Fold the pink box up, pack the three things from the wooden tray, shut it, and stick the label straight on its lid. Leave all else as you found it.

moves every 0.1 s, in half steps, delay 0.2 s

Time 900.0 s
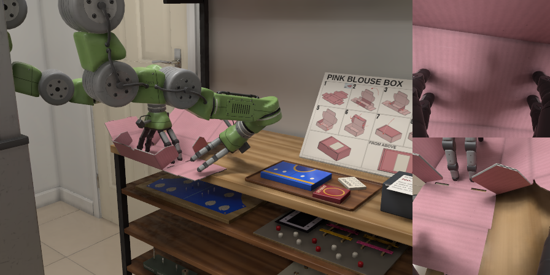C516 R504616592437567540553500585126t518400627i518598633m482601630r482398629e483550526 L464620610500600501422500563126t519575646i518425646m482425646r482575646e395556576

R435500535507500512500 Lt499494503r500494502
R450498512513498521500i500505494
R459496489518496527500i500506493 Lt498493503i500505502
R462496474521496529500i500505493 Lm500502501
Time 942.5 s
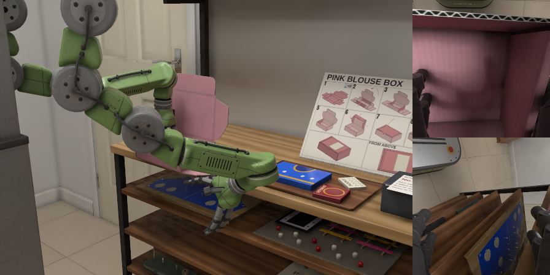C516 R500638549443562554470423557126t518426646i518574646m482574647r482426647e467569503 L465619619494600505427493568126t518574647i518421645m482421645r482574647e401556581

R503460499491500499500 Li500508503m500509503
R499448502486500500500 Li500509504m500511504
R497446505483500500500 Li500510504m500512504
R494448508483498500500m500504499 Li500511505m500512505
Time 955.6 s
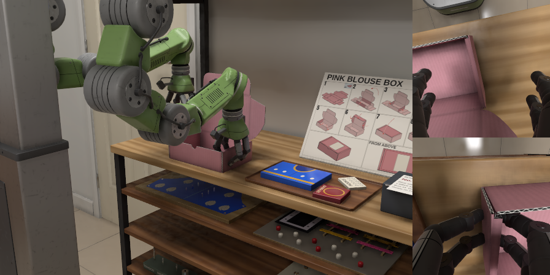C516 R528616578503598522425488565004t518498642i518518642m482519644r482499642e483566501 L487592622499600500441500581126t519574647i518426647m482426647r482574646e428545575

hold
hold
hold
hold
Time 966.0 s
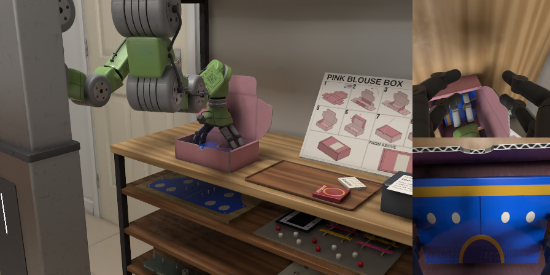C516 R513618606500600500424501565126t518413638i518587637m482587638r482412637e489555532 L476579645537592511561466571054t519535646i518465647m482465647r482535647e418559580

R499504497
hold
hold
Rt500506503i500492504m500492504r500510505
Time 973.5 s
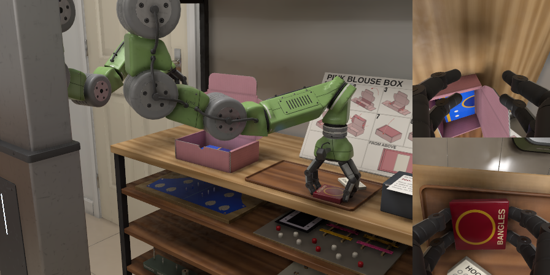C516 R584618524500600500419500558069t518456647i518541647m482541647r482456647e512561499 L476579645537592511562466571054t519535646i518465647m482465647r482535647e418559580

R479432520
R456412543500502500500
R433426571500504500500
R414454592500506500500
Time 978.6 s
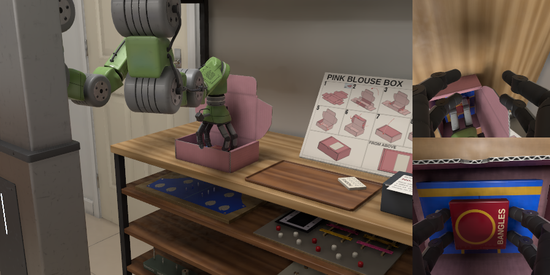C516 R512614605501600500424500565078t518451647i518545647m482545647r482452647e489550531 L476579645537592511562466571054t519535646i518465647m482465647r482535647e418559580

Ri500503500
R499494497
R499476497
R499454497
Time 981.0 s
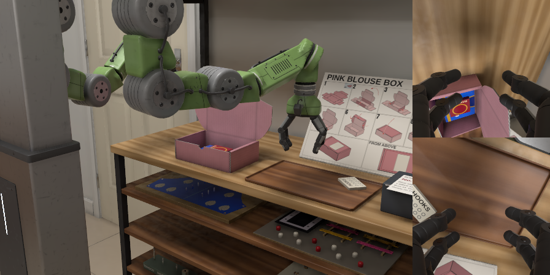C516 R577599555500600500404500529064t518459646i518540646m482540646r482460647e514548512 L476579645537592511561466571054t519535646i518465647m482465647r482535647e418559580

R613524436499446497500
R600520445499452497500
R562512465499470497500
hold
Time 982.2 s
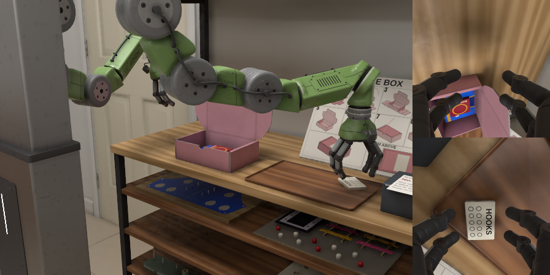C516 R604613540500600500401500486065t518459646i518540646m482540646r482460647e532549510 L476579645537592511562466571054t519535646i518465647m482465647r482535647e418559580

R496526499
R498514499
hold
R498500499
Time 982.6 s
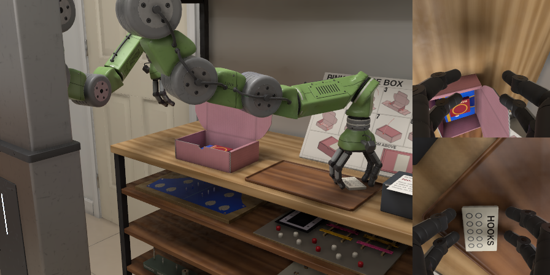C516 R604618540500600500401500486065t518459646i518540646m482540646r482460647e532551510 L476579645537592512562466571054t519535646i518465647m482465647r482535647e418559580

hold
Rt500503500i500497500m500497500r500503500
Rt500508500i500492500m500492500r500508500
Rt500512500i500488500m500488500r500512500
Rt500512500i500488500m500488500r500512500
Rt500502500i500496500m500496500r500504500
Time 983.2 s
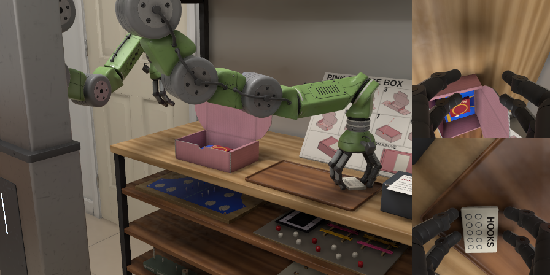C516 R604618540500600500401500486051t518467647i518534646m482534646r482467647e532551510 L476579645537592512562466571054t519535646i518465647m482465647r482535647e418559580

Rt500506499i500489498m500490498r500510498
Rt500511497i500481495m500482495r500517495
Rt500513496i500480494m500480494r500520494
Ri500481495
Rm500482495
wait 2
R498484499
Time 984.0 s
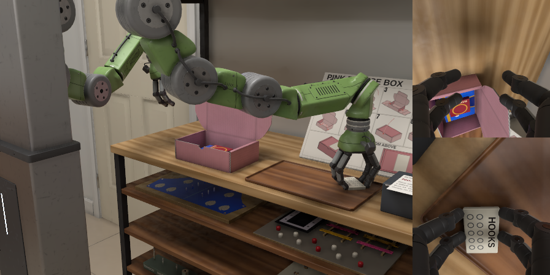C516 R604618540500600500401501486044t518471646i518530646m482530646r482470646e532551510 L476579645537592512562466571054t519535646i518465647m482465647r482535647e418559580

R494466501500502500500
R479432510500508500500
R457412521500518500500
R425428539500534500500
R399458553499546502500e438508514
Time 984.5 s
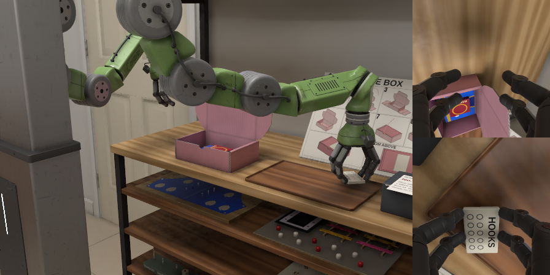C516 R601609542501600501400501490044t518471646i518530646m482530646r482470646e529549510 L477579645537592511562466571054t519535646i518465647m482465647r482535647e418559580

R386478561499552502500
R385480563499552502500
R385482563501554503500 L498500499
R385480563501552503500
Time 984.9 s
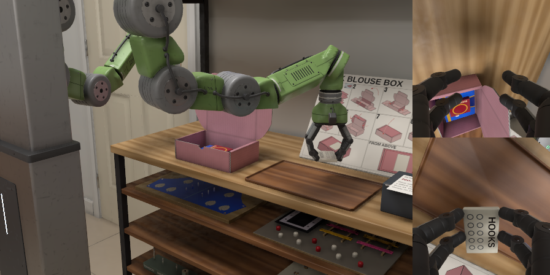C516 R581601553502600500403502522044t518471646i518530646m482530646r482470646e514551512 L476579645537592511562466571054t519535646i518465647m482465647r482535647e418559580

R388482566501538503500
R391482571501524503500
R394488575501514503500
R394492578501510503500
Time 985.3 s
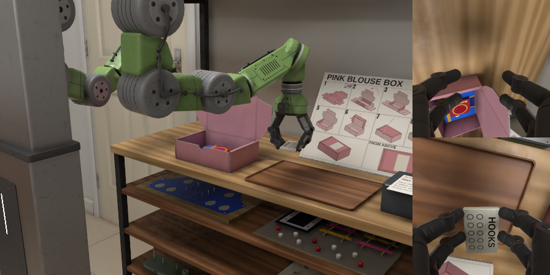C516 R559597566501600500414501551044t518471646i518530646m482530646r482470646e502548514 L476579645537592511562466571054t519535646i518465647m482465647r482535647e418559580

R392496577501510503500
R394498575502510501500
R394502575502510501500
R394504575502510501500
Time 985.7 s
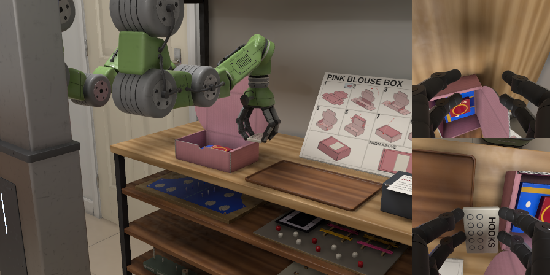C516 R537595582501600500418501558044t518471646i518530646m482530646r482470646e494546519 L476579645537592511562466571054t519535646i518465647m482465647r482535647e418559580

R396502575502510501500
R403502569502508501500e474492545
R437500544e484496530
Re495500514
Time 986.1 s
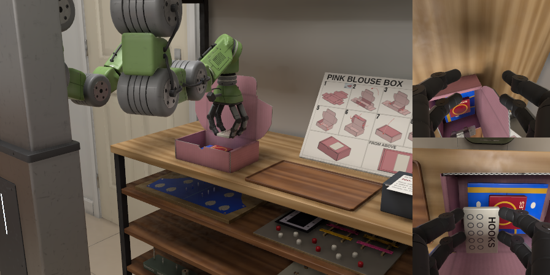C516 R515596598501600500423501563044t518471646i518530646m482530646r482470646e488543527 L476579645537592512562466571054t519535646i518465647m482465647r482535647e418559580

R498498499
hold
hold
hold
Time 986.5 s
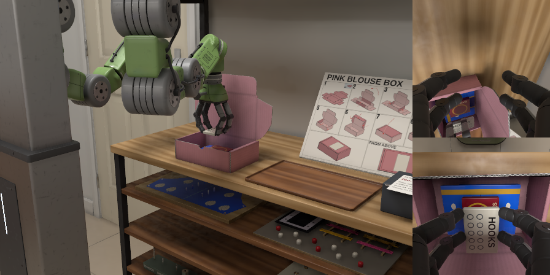C516 R509596602501600500423501564044t518471646i518530646m482530646r482470646e487544528 L476579645537592511561466571054t519535646i518465647m482465647r482535647e418559580

R501510498
R503524499500498500500
R504538498
R501544498
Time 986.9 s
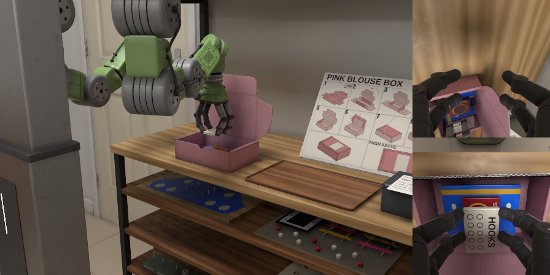C516 R510598602501600500423500564044t518471646i518530646m482530646r482470646e488545529 L476579645537592511561466571054t519535646i518465647m482465647r482535647e418559580

R499542497
R499532497
R499526497
R499522497
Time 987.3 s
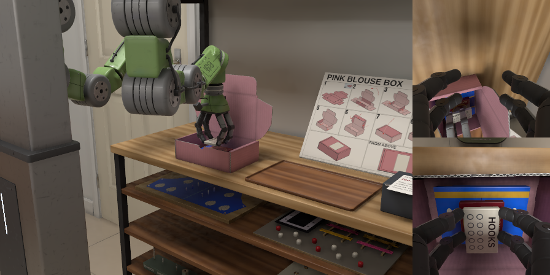C516 R510607602500600500423500563044t518471646i518530646m482530646r482470646e488549528 L476579645537592511562466571054t519535646i518465647m482465647r482535647e418559580

R499514497
hold
hold
hold
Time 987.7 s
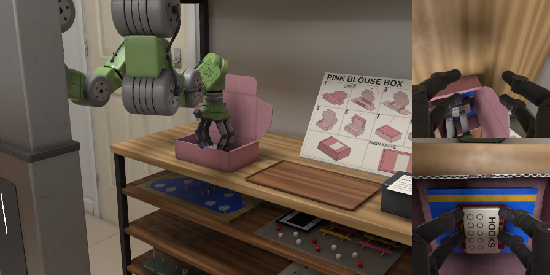C516 R510611602501600500423500564044t518471646i518530646m482530646r482470646e487550528 L476579645537592511562466571054t519535646i518465647m482465647r482535647e418559580

hold
Rt500506499i500491498m500491498r500510498
Rt500501500i500499500m500499500r500501500
Rt500499500i500501500m500501500r500499500
Rt500499500i500501500m500501500r500499500
Rt500498500i500501500m500501500r500498500
Rt500497500i500502500m500502500r500498500
Rt500493500i500507500m500507500r500492500
Ri500508500m500506500r500491500
Ri500507500
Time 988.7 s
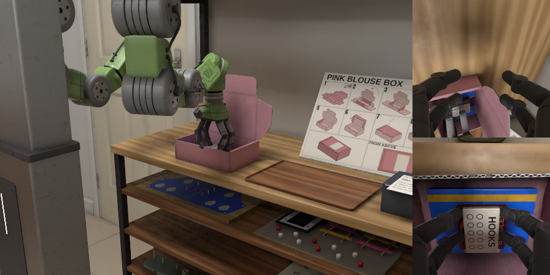C516 R510611602501600500423500563051t518466646i518534646m482534646r482467647e487550528 L476579645537592511562466571054t519535646i518465647m482465647r482535647e418559580

Ri500505500r500497500
R499486497i500500501r500501500
R499464497
R501450498i500498500
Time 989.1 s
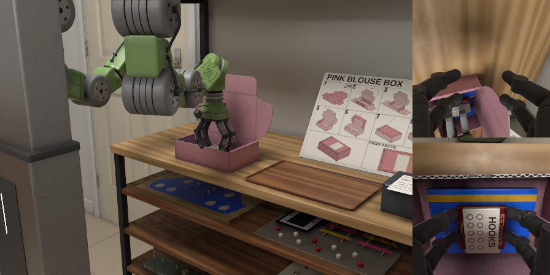C516 R510611602500600500423500564064t518461646i518541646m482539646r482459647e487550528 L476579645537592511562466571054t519535646i518465647m482465647r482535647e418559580

R501452498i500498500
R498466499
hold
R499496497
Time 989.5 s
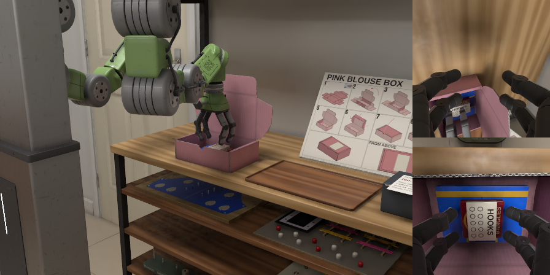C516 R510602602501600500423500563062t518461646i518539647m482539646r482460647e488546528 L476579645537592511561466571054t519535646i518465647m482465647r482535647e418559580

hold
hold
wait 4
R499494497 L499494497
R499482497e502488504 L499482497e502484501
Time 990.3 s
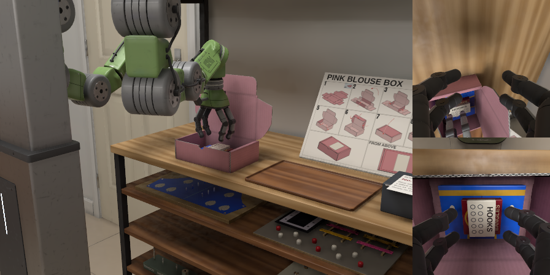C516 R510601602501600500423500564061t518461646i518539647m482539646r482460647e488545528 L476579645537592511561466571054t519535646i518465647m482465647r482535647e418559580

R499466497e502472504 L499466497e501468503
R499450497500500500500e502458504 L499450497e502456504
R499452497e502456504 L499450497e502456504
R499456497e502458504 L499454497e501456503
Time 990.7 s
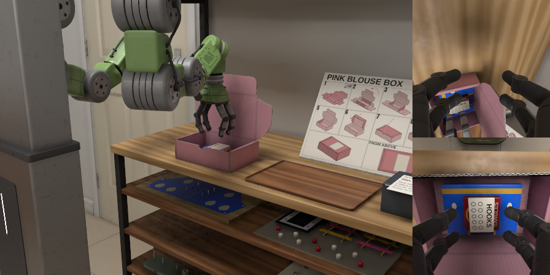C516 R510594602501600500423500563061t518461646i518539647m482539646r482460647e488540528 L476573645537592511562466571054t519535646i518465647m482465647r482535647e418554580

R499460497e501458503 L499458497e502458501
R499458497e502458501 L499458497e502458501
R499458497e502458501 L499458497e502460501
R499466497e502462501 L499466497e500464500
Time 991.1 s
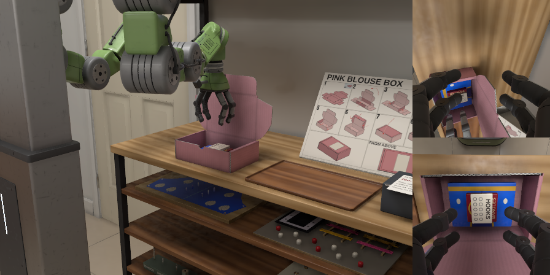C516 R510585602500600500423500564061t518461646i518539647m482539646r482460647e488531529 L476563645537592511562466571054t519535646i518465647m482465647r482535647e418545580

R499482497e502476501 L499480497e500476500
hold
hold
L501498498
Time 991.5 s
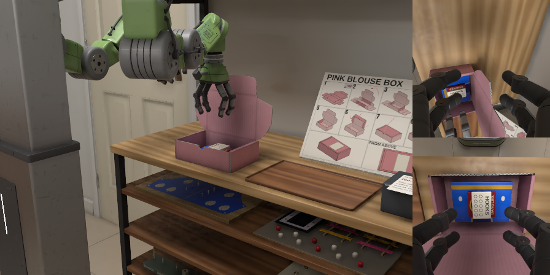C516 R510581602500600500423500564061t518461646i518539647m482539646r482460647e488526528 L476559645537592511562466571054t519535646i518465647m482465647r482535647e418540580

hold
R502496497500498500500t500502500i500498500m500498500r500502500 L502498497
R522498488502480497500 L533504491
R552500477507456493500t500506499i500491499m500491499r500509499 L576514484500498500500
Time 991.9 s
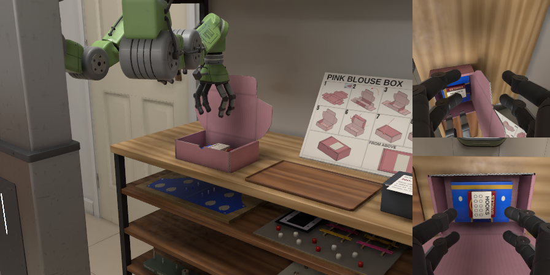C516 R510581602500600500422500563061t518462647i518539647m482538646r482461647e488526528 L476559645537592511562466571054t519535646i518465647m482465647r482535647e418540580

R571502470509442490500t500502500i500497500m500497500r500503500 L604518478500496500500
R573498470511440488500t500505500i500493499m500494500r500507499 L609518477
R560486475511440488500t500499501i500502501m500502501r500499501 L574512483501498498500
R543470479510438485500i500502500r500498500 L531504490
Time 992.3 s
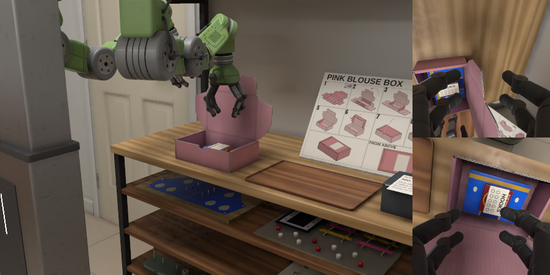C516 R523581598506600507405503532050t518466646i518533646m482533646r482467646e490532523 L494563642537592512560467572054t519535646i518465647m482465647r482535647e427539582

R533460484511438483500t500498500
R530458484511440483500r500499500
R532460485510440485500
R533460486510440485500
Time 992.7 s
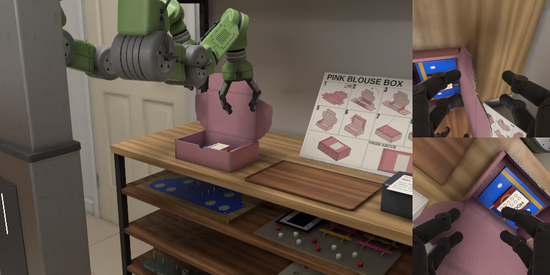C516 R532574594510598519401513489053t518465647i518534646m482535647r482465646e491535517 L498564641537592512560466573054t519535646i518465647m482465647r482535647e428540581

R536462486512440486500
R534462485512440486500
R533460484510440485500
R533460486510440485500
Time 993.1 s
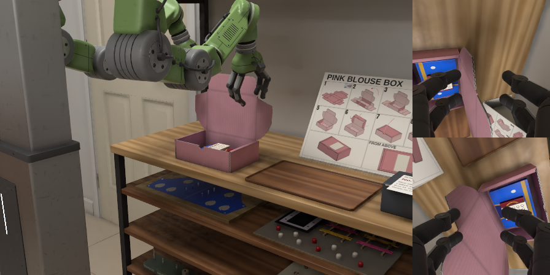C516 R539566592509595531417524450053t518465647i518535646m482535647r482465647e493537513 L499564641537592512560466573054t519535646i518465647m482465647r482535647e428540582

R544480513508454488500
R556506542504474493500 L498498499
R543514544
R520506521501498498500
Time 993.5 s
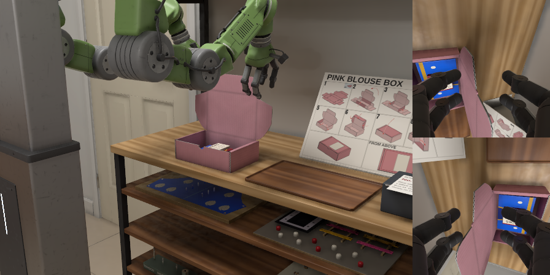C516 R548562595505592538439533428054t518465647i518535646m482535647r482465647e500536516 L498563640538592512560466573054t519535646i518465647m482465647r482535647e428540582

hold
hold
hold
hold
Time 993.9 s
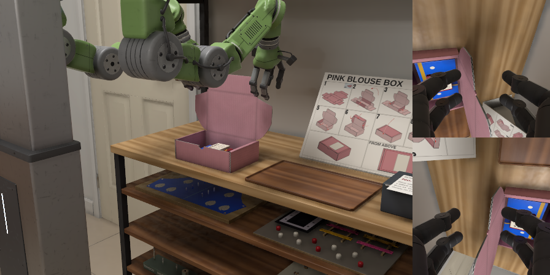C516 R551563598505592539440534427054t518465647i518535646m482535647r482465647e502535518 L499564641537592512560466573054t519535646i518465647m482465647r482535647e428540581

R499502502
hold
hold
hold
